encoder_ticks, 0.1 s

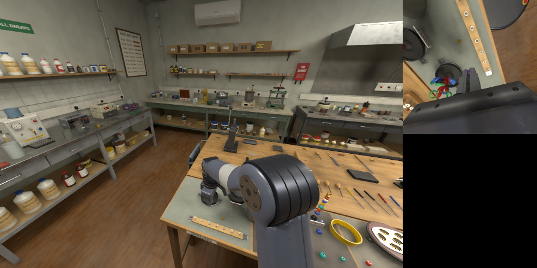R joints -30 35 84 0 61 -47, 463 232 115, 0 0 -100, -97 23 0, 5. Torso joints 514. Base. Camera 30 175 709, 87 20 -46, 23 -97 0
1709,2442,3001,2048,2746,1514,5,514,0,0,2048

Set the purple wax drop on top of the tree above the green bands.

1727,2477,2888,2047,2824,1460,0,514,0,0,2048
